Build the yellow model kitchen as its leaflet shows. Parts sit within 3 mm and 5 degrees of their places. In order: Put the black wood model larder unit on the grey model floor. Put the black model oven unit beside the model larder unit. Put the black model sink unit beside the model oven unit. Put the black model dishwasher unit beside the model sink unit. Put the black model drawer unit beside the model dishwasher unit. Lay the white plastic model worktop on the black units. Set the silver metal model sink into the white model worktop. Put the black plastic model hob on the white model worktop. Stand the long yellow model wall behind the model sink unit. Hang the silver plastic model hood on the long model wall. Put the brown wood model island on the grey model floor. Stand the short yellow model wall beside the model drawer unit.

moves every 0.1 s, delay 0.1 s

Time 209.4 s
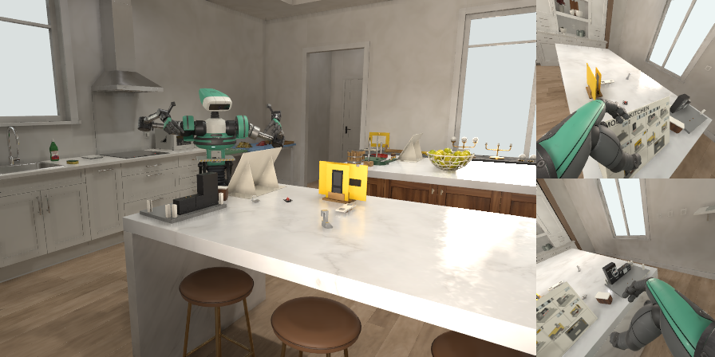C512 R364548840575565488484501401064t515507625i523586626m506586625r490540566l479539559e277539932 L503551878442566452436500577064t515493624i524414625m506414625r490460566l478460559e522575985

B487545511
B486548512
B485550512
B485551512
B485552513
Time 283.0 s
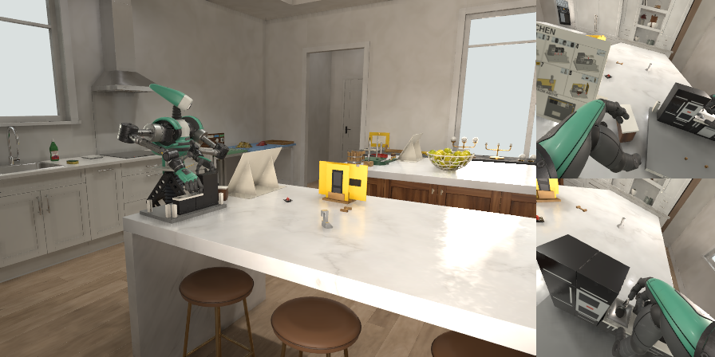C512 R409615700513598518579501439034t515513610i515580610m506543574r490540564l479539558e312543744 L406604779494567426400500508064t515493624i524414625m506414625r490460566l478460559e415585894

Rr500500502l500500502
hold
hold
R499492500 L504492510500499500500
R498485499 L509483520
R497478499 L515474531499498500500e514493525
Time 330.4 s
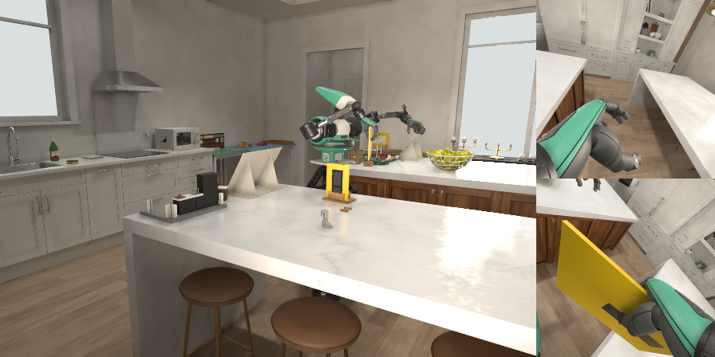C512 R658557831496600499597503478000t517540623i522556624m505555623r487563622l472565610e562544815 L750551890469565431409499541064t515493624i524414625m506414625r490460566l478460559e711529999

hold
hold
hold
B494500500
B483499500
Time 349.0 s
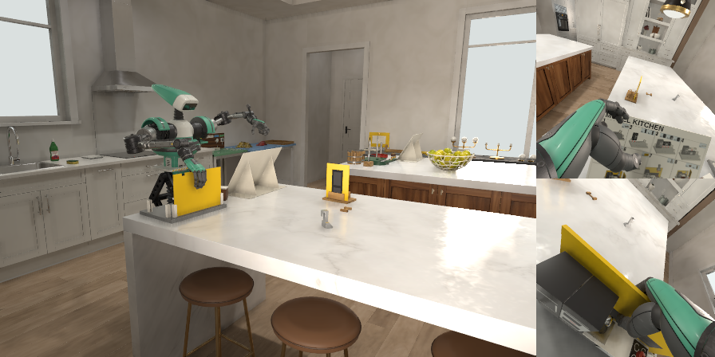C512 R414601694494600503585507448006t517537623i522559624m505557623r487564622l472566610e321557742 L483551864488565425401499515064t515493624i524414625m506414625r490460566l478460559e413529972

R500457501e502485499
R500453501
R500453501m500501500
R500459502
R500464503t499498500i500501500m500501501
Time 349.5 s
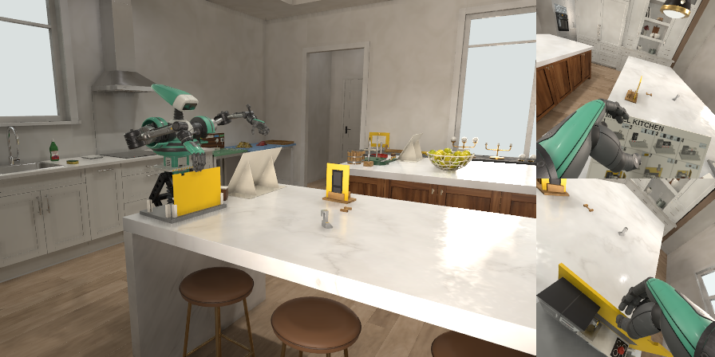C512 R414577695494600503585507448007t517535624i522557624m505557623r487563622l472566610e323550741 L483551864488565425401499515064t515493624i524414625m506414625r490460566l478460559e413529972

R498472505i500503501m500503502l500499500
R498478506t499497500i499504501m499503502r500499500
R499487505499500500500m499503501
Rt499498501
hold
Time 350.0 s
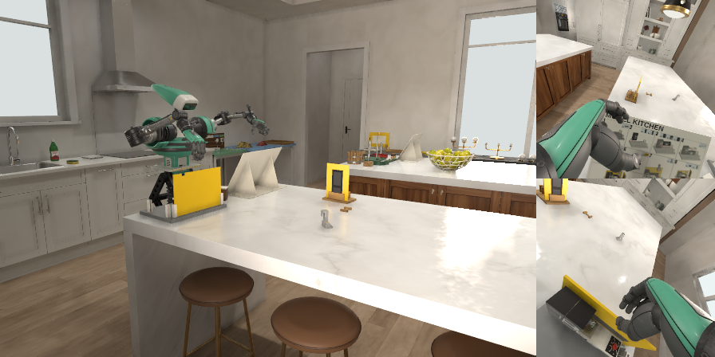C512 R414569697494600502585506448014t516532624i521561625m504561625r487562622l472565610e324548741 L483551864488565425401500515064t515493624i524414625m506414625r490460566l478460559e413529972

Ri500501500
hold
hold
hold
hold
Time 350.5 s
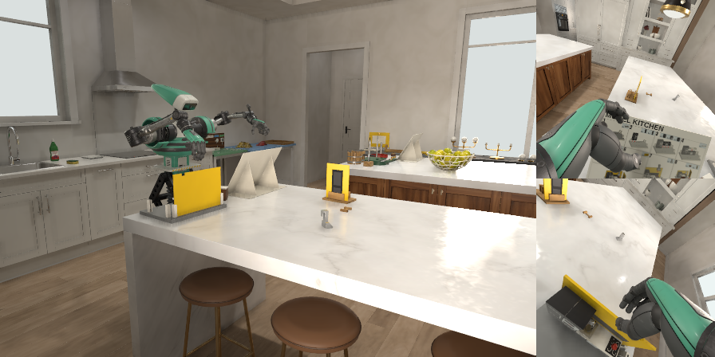C512 R414570697494600502585506448015t515531625i521562625m504561625r487562622l472565610e324548741 L483551864488565425401500515064t515493624i524414625m506414625r490460566l478460559e413529972

hold
B499497502
B498492504
B495485507
B493479510
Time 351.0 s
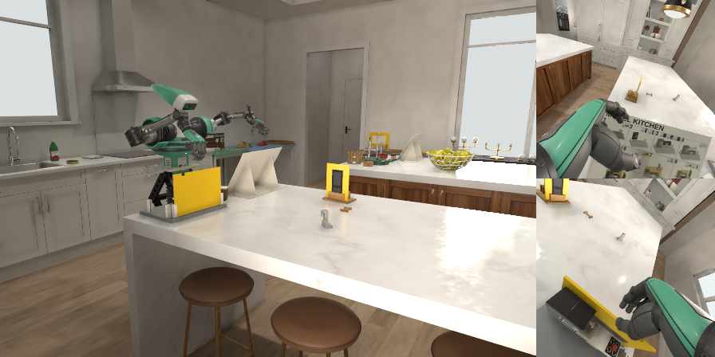C512 R414569696493600502585507448015t515531625i521562625m504561625r487562622l472565610e323548739 L481552864489565425401499514064t515493624i524414625m506414625r490460566l478460559e410529970

B491472514
R496500498 B490467516
B489462519
B487459521
B486455523
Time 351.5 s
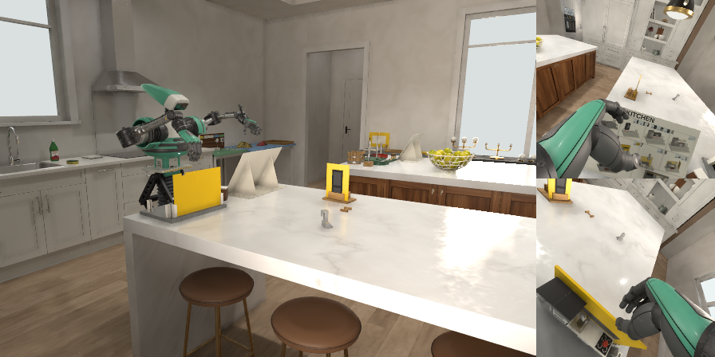C512 R410570688494600502588506454015t515531625i521562625m504561625r487562622l472565610e316548726 L467551860493565425400499508064t515493624i524414625m506414625r490460566l478460559e390529962

B485452524
B485449525
B485449525
B485449525
B485449525
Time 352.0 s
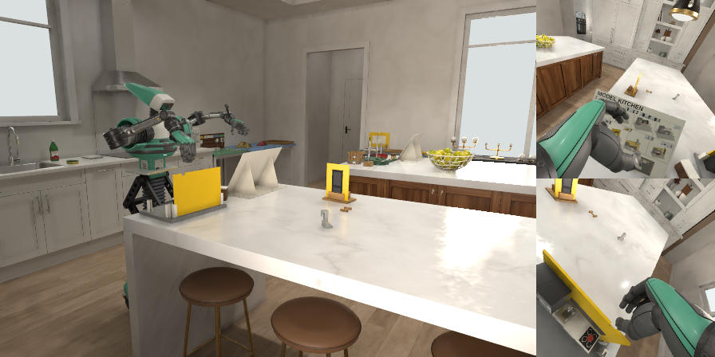C512 R404570675493600501592506462015t515531625i521562625m504561625r487562622l472565610e309548706 L444551851501565424400500499064t515493624i524414625m506414625r490460566l478460559e361529948

B485450525
B486453524
B486457522
B488461520
B489465517
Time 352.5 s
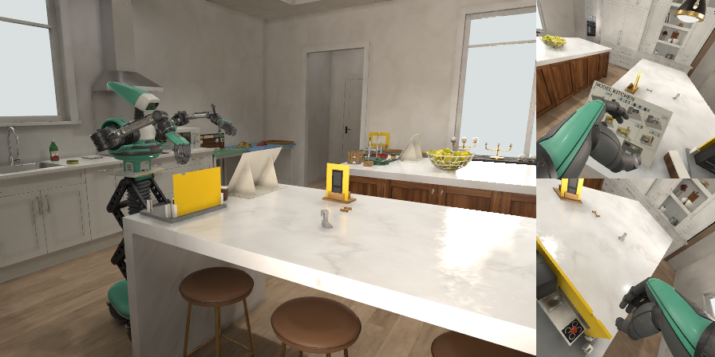C512 R401570664494600501595506470015t515531625i521562625m504561625r487562622l472565610e303548687 L427551843507565425400500491064t515493624i524414625m506414625r490460566l478460559e335529932

B491470515
B492476512
B494483509
B496489505
hold
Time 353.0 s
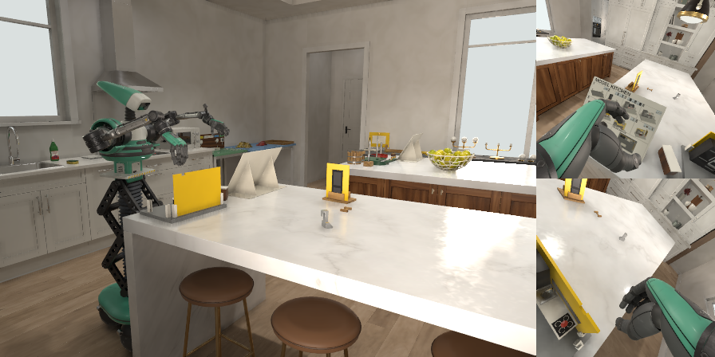C512 R399570659493600501596506473015t515531625i521562625m504561625r487562622l472565610e301548678 L420551839509566425401500487064t515493624i524414625m506414625r490460566l478460559e324529924

B499496502
B496492505
B493486509
B489480512
B486474514
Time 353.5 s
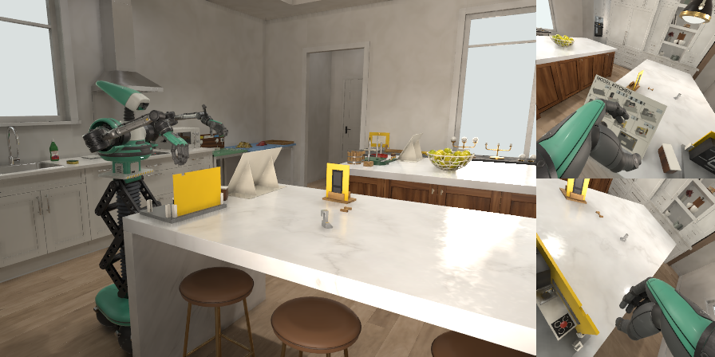C512 R399570658493600500597507476015t515531625i521562625m504561625r487562622l472565610e300548674 L415552839511565425401499485064t515493624i524414625m506414625r490460566l478460559e317529921

B483469517
B482465520
B481461523
B479458524
B477456525
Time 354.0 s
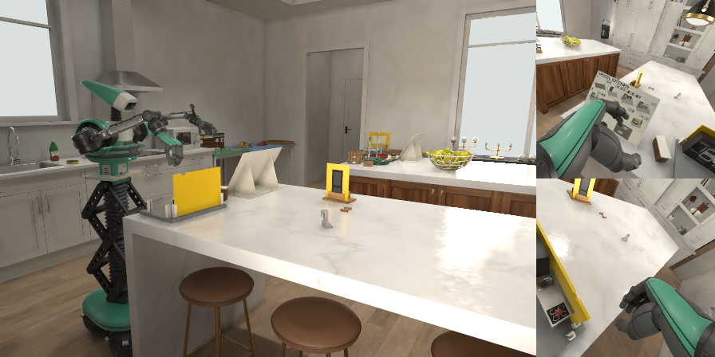C512 R395570652493600500598507482015t515531625i521562625m504561625r487562622l472565610e295548660 L399552833516565426402499478064t515493624i524414625m506414625r490460566l478460559e294529907

B476454526
B476453527
B477453527
B477455526
B478456525
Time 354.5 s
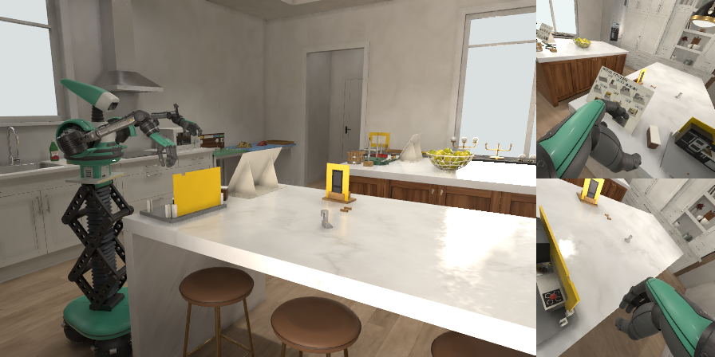C512 R390570642494600499599506491015t515531625i521562625m504561625r487562622l472565610e290548641 L377551823523565428405500469064t515493624i524414625m506414625r490460566l478460559e266529887

B479459524
B481462522
B482466520
B484471517
B487476514
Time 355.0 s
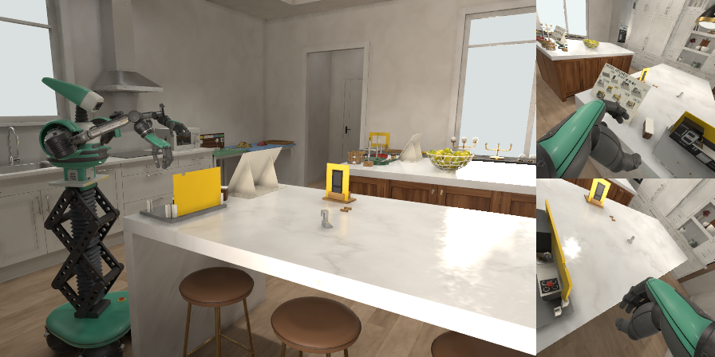C512 R387570634494600499600506499015t515531625i521562625m504561625r487562622l472565610e288548626 L360551813529565430408500462064t515493624i524414625m506414625r490460566l478460559e245529870

B491482511
B494487507
B496493504
B498496502
B497494505
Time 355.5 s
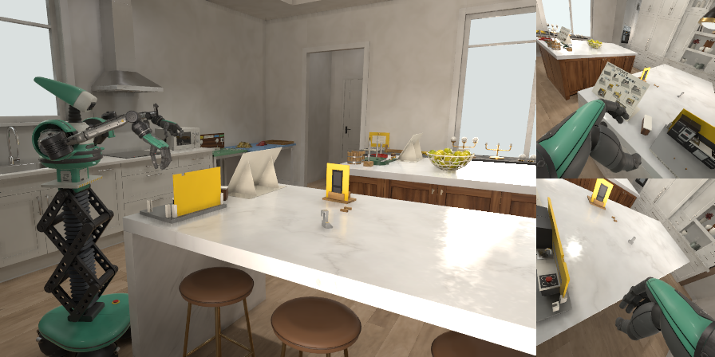C512 R387570632494600498600506501015t515531625i521562625m504561625r487562622l472565610e287548622 L356551810530565431409500460064t515493624i524414625m506414625r490460566l478460559e239529864

B495487510
B492479515
B490472520
B487466524
B485461527
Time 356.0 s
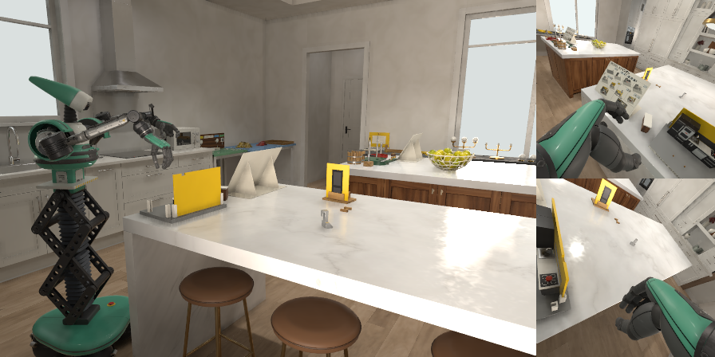C512 R389570629494600498599507508015t515531625i521562625m504561625r487562622l472565610e290548613 L346551805535565433411499454064t515493624i524414625m506414625r490460566l478460559e228529853

B484457530
B484454533
B483452535
B482452534
B482452534
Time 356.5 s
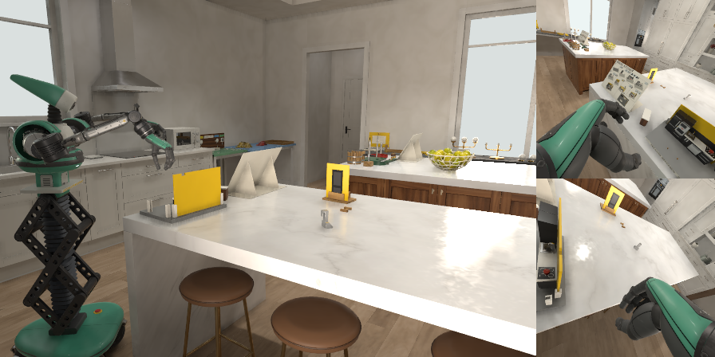C512 R392570623494600497598507519015t515531625i521562625m504561625r487562622l472565610e296548596 L329551792542565437417499444064t515493624i524414625m506414625r490460566l478460559e207529826

B483453533
B484455532
B485459529
B487464526
B489470522
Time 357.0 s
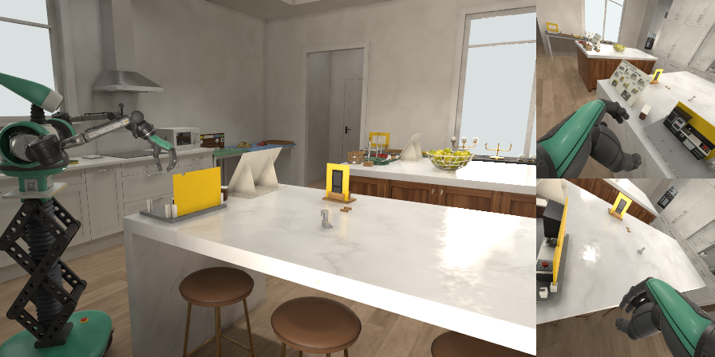C512 R396570618494600497596506529015t515531625i521562625m504561625r487562622l472565610e303548580 L316551780548565442423500436064t515493624i524414625m506414625r490460566l478460559e190529800

B491476518
B493482513
B496489508
B498494504
B499494505
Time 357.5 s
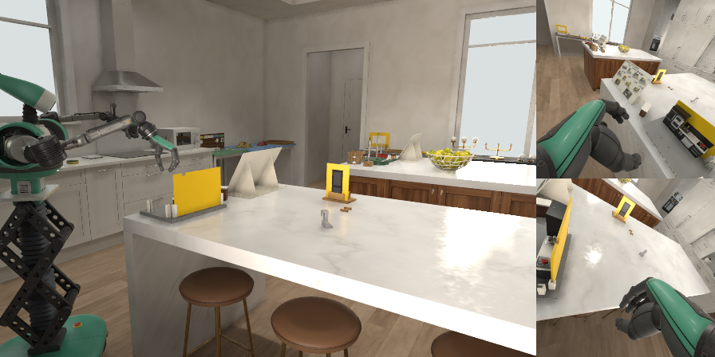C512 R398570616494600497594506533015t515531625i521562625m504561625r487562622l472565610e307548575 L311551775551565444426500433064t515493624i524414625m506414625r490460566l478460559e184529789

B499487510
B499478517
B499468523
B499461529
B499454534
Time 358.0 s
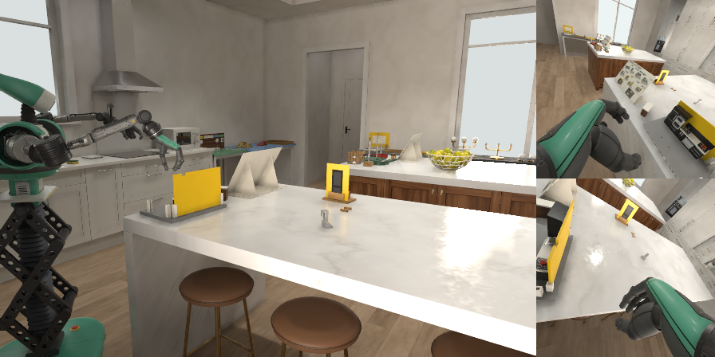C512 R405570616495600496591506540015t515531625i521562625m504561625r487562622l472565610e316548568 L307551768555565448431500427064t515493624i524414625m506414625r490460566l478460559e180529775

B498450538
B498447540
B499445542
B499444543
B499444542
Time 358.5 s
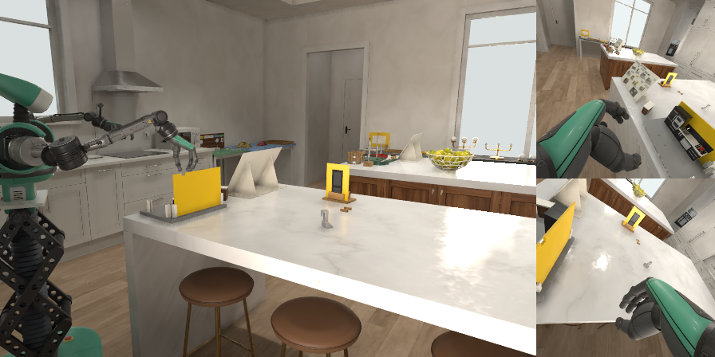C512 R419569616495600495585506552015t515531625i521562625m504561625r487562622l472565610e338548556 L301551754561565455441500419064t515493624i524414625m506414625r490460566l478460559e174529741

B499447540
B499450538
B499456534
B498462529
B499469523
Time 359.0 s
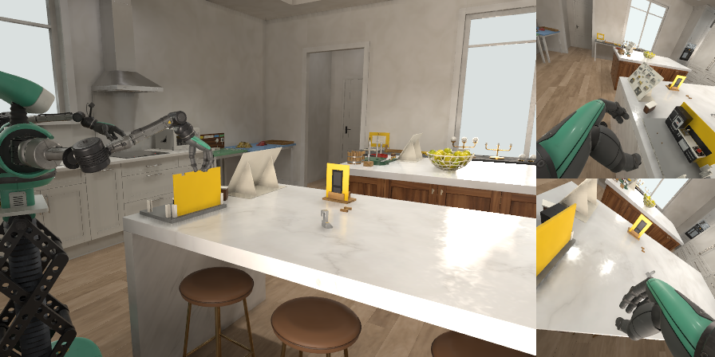C512 R433570617496600495578507563015t515531625i521562625m504561625r487562622l472565610e360548548 L298551738567566464453500412064t515493624i524414625m506414625r490460566l478460559e173529710

B499477517
B499486510
B499494505
B500494505
B500488509
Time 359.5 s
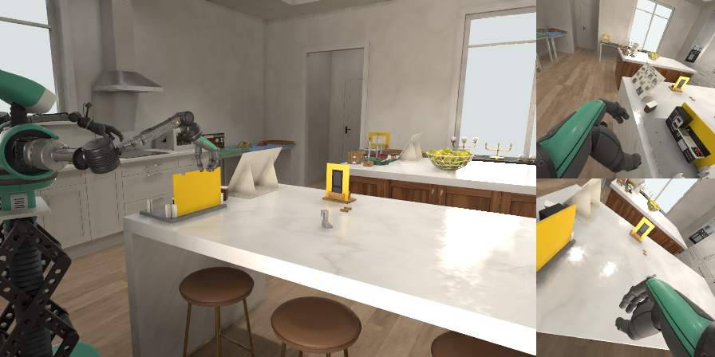C512 R436570618496600495576507565015t515531625i521562625m504561625r487562622l472565610e366548546 L298551735568565466456500410064t515493624i524414625m506414625r490460566l478460559e174529701

B499479516
B498470521
B498462527
B498456531
B498452536
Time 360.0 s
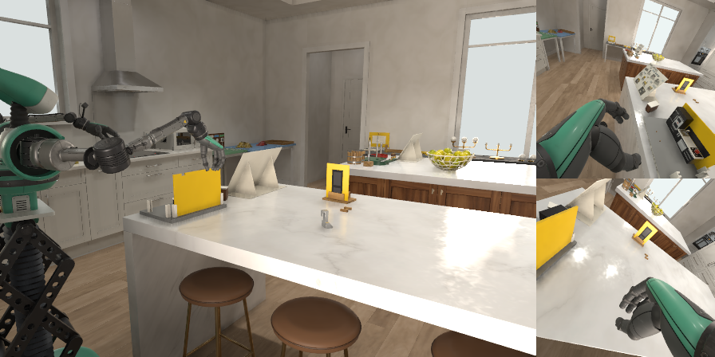C512 R445570620497600494570506572015t515531625i521562625m504561625r487562622l472565610e380548542 L297551723570565473464500407064t515493624i524414625m506414625r490460566l478460559e176529682

B498448539
B498445541
B498443542
B498443542
B498444541
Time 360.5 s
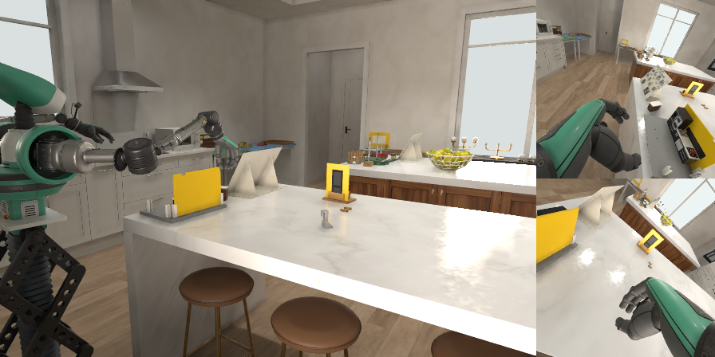C512 R459570625497600494558506581015t515531625i521562625m504561625r487562622l472565610e406548539 L297551706574565483478500402064t515493624i524414625m506414625r490460566l478460559e184529648

B498447539
B498450536
B498455533
B498462528
B498469523
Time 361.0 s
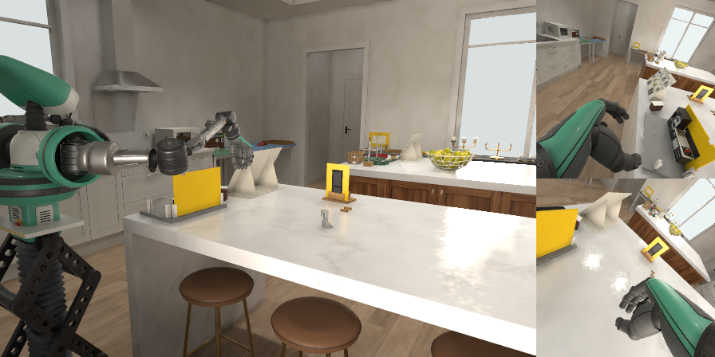C512 R471570631498600494548507587015t515531625i521562625m504561625r487562622l472565610e429548539 L300551692575566492490500401064t515493624i524414625m506414625r490460566l478460559e195529619

B498476517
B499484512
B500493506
B500496503
B498492505
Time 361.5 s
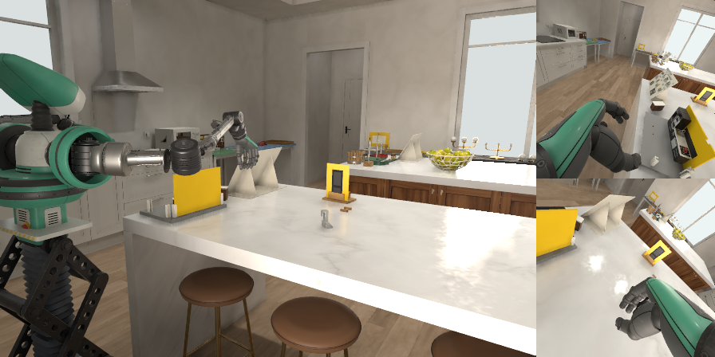C512 R473570632498600494546507589015t515531625i521562625m504561625r487562622l472565610e435548539 L301551688575565494493500400064t515493624i524414625m506414625r490460566l478460559e199529611

B497484511
B496476516
B495468520
B494462523
B493457527
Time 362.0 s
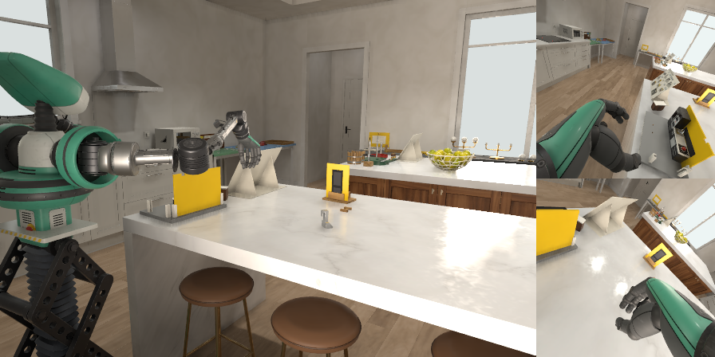C512 R478570634499600493541506591015t515531625i521562625m504561625r487562622l472565610e447548539 L303551680576565498498499400064t515493624i524414625m506414625r490460566l478460559e206529596

B493454530
B492450533
B492448534
B492446535
B492445536
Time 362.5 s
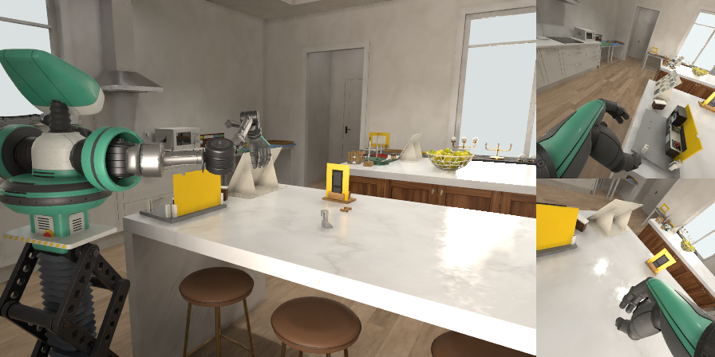C512 R489570637500600493530506595015t515531625i521562625m504561625r487562622l472565610e468548539 L310551663575565507510500400064t515493624i524414625m506414625r490460566l478460559e223529569

B492445536
B492447534
B493451532
B493454530
B493458527
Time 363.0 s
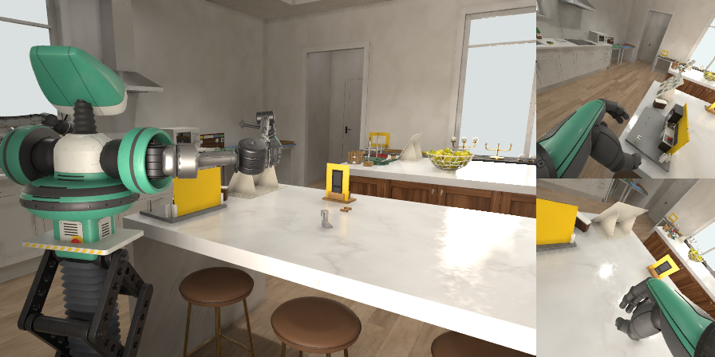C512 R500570642500600493518506598015t515531625i521562625m504561625r487562622l472565610e491548542 L319551646574565516522500402064t515493624i524414625m506414625r490460566l478460559e244529543

B494463524
B495470520
B496477515
B497484510
B499491506
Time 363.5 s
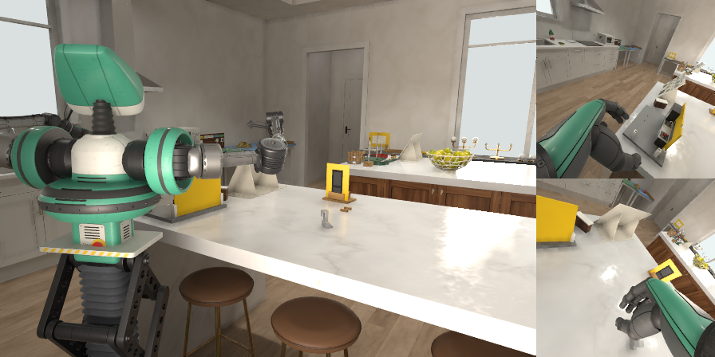C512 R506570645500600493512506599015t515531625i521562625m504561625r487562622l472565610e503548545 L325551638573566521528500404064t515493624i524414625m506414625r490460566l478460559e256529529

hold
hold
hold
hold
hold
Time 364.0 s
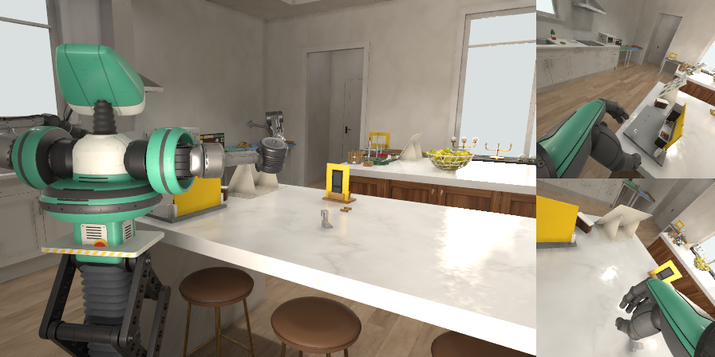C512 R505570646501600493511507599015t515531625i521562625m504561625r487562622l472565610e504548546 L324551638573565521528499404064t515493624i524414625m506414625r490460566l478460559e257529529

hold
hold
hold
hold
Rt500499500i500502501
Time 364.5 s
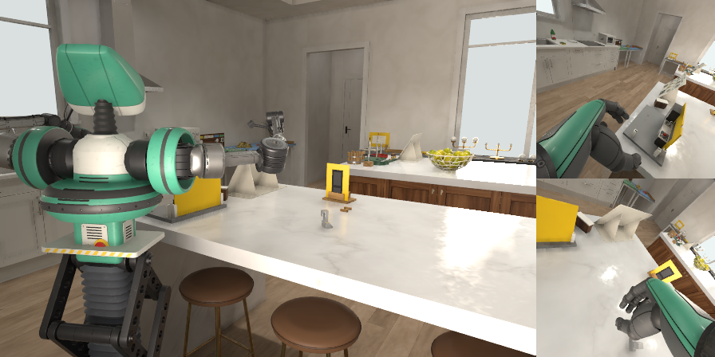C512 R506570646501600493511507599015t515531625i521562625m504561625r487562622l472565610e504548546 L325551637573565521528499404064t515493624i524414625m506414625r490460566l478460559e257529529

Rt499490502i499513503m500494496r501496497l501499499
Rt499475502i497528503m501482476r502482484l504488494
Rt500464499i495536498m502482461r503476464l508475477
Rt501467496i496529495m502490462r502483456l506477462
Rm501500475r501495466l502490462
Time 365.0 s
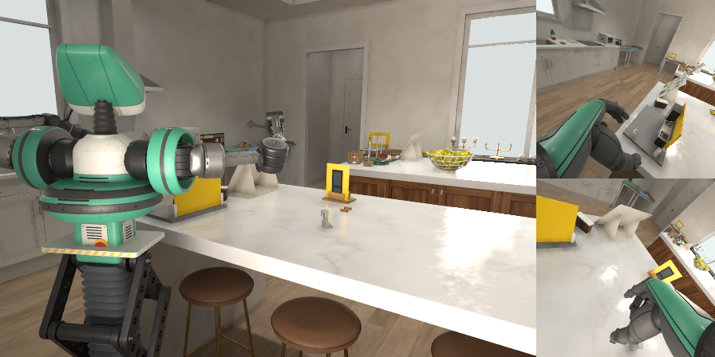C512 R506570646501600493511506599058t515497625i516597627m506542587r490538585l479540586e504548546 L325551637573565521528500404064t515493624i524414625m506414625r490460566l478460559e257529529

Ri499509497
Rl500501489
Rm500500498r500502496l501500495
hold
hold
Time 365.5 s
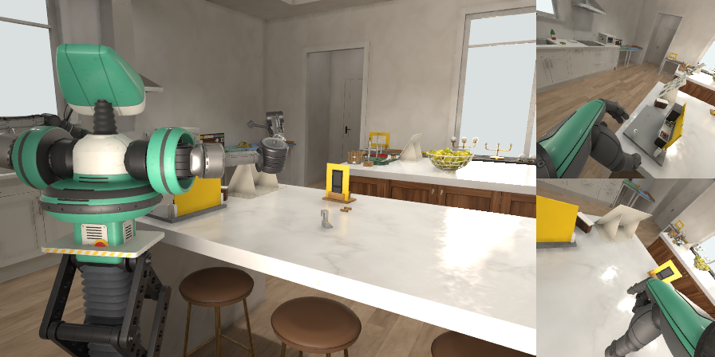C512 R506570646501600493511506599070t515488623i516603625m506543575r490540567l479539560e504548546 L325551637573565521528500404064t515493624i524414625m506414625r490460566l478460559e257529529

R507505498501504503500t500508502i500497501
R515510496501508506500t500514502i500491501
R523515494502512508500t499516501i499488500
R526518493503514510500t499512500i499490499
R528520492504515511500t500510499i500491499
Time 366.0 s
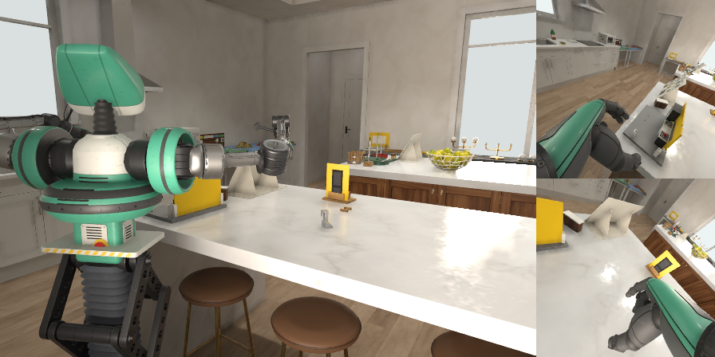C512 R514576644487599498528506596046t515506624i515589625m506543574r490540567l479539560e505550542 L325551637573565521528499404064t515493624i524414625m506414625r490460566l478460559e257529529

R529520492505515511500t500512500i500489500
R529519491506516510500t500505500i500496500
R529520491506516510500t501513499i501488499m500500498r500500498l500500498
R528520491506515509500t500502500i500496500m500501500r500500499l500499500
R528520492507515509500t500502500i500497500m500500501
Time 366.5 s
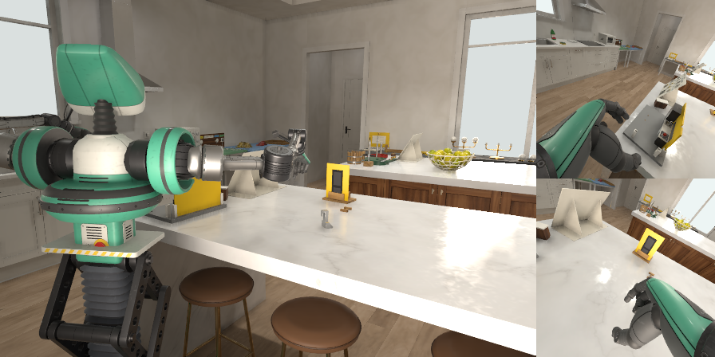C512 R528586640471595513552504586027t515518624i515576625m506544574r490540565l479539559e508553533 L325551637573565521528500404064t515493624i524414625m506414625r490460566l478460559e257529529

R528520491507516509500t500507499i500491499m500500499r500500499l500500499
R528520491508516509500t500499500i500500501m500499500r500500501l500501500
R528520491508516508500i500502500
R528520491509516507500m500500501l500500501
R527520491509515507500i500502500
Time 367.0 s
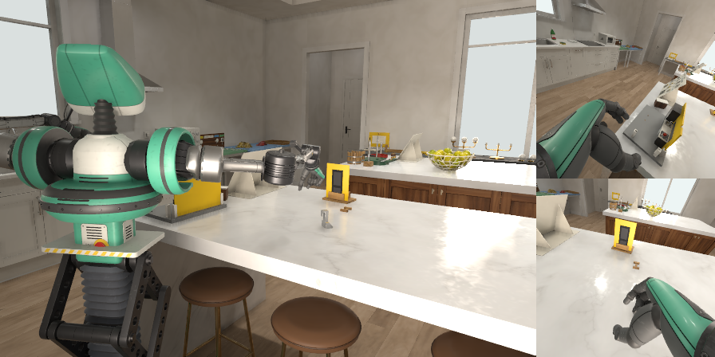C512 R542597637464586535573503568028t515517624i515576625m506543574r490540566l479539559e510555525 L325551637573565521528500404064t515493624i524414625m506414625r490460566l478460559e257529529

R526521490509515507500
R527521490509516506500
R527520491510516505500
R526520491511516505500
R525520491511515505500
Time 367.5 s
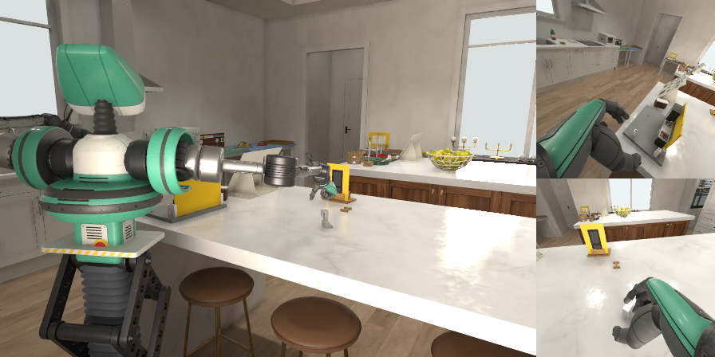C512 R554606634467576556587502549029t515517624i515577625m506543574r490540566l479539560e510556520 L325551637573565521528500404064t515493624i524414625m506414625r490460566l478460559e257529529

R523519492509514504500
R520516493508512503500
R516513495507510502500
R512510496505508501500
R507505498503504500500
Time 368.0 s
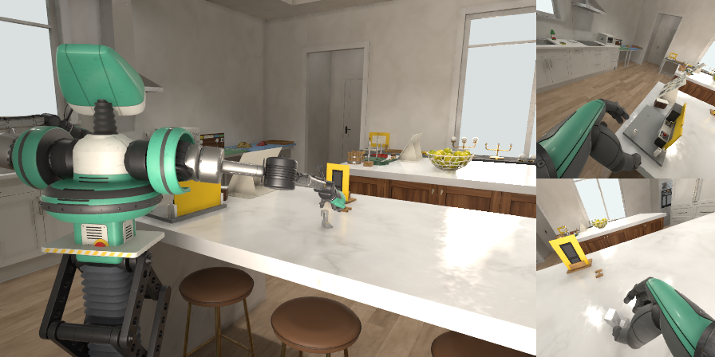C512 R565613632476565572595501530029t515517624i515577625m506543574r490540566l479539560e510559520 L325551637573565521528500404064t515493624i524414625m506414625r490460566l478460559e257529529

R503502499
hold
hold
hold
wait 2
R497508510
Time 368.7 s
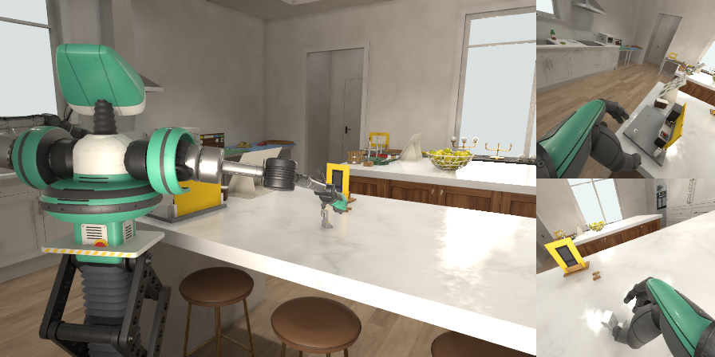C512 R565614632477565573595501530029t515517624i515577625m506543574r490540566l479539560e510559520 L325551637573565521528500404064t515493624i524414625m506414625r490460566l478460559e257529529

R494516519e496511521
R493520523
R496516520
R496515515
R497510512500501500500
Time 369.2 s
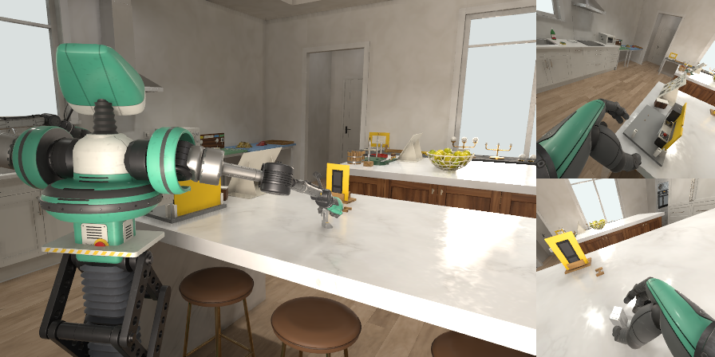C512 R562622641476565573595501530029t515517624i515577625m506543574r490540566l479539560e507565530 L325551638573565521528499404064t515493624i524414625m506414625r490460566l478460559e257529529

R499505506
hold
R500500500
hold
hold
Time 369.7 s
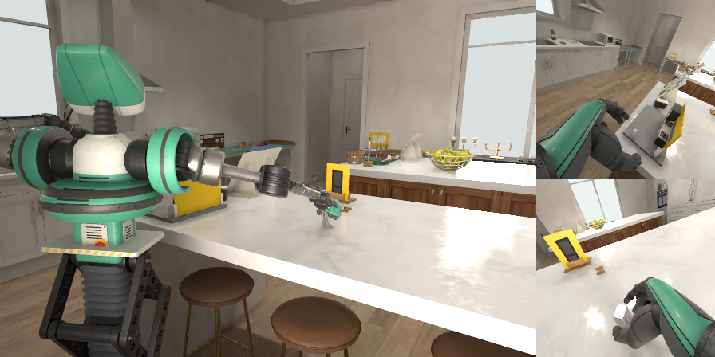C512 R562623642477565573596501529029t515517624i515577625m506543574r490540566l479539560e506566532 L325551637573565521528500404064t515493624i524414625m506414625r490460566l478460559e257529529

Rt500503500i500497500
Rt500505500i500495500
Rt500505500i500495500
Rt500504500i500495500
Rt500504500i500495500
Ri500495500
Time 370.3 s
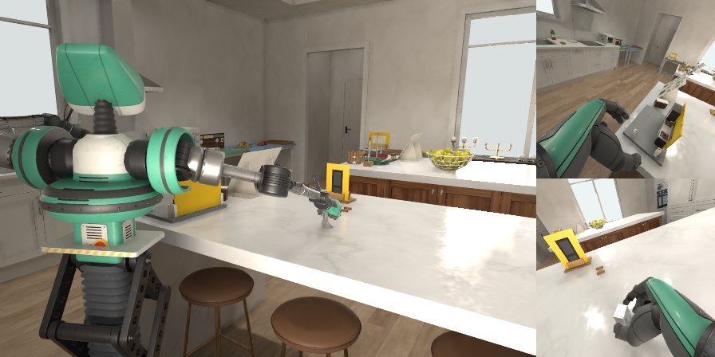C512 R562623643477565573596501529019t515523624i515570626m506543574r490540566l479539560e506566532 L325551637573565521528500404064t515493624i524414625m506414625r490460566l478460559e257529529

Rt500504500i500495500
Rt500504500i500495500
Rt500504500i500495500
Rt499500500i500498500
Rt500505499i500494498m500500499r500500499l500500499
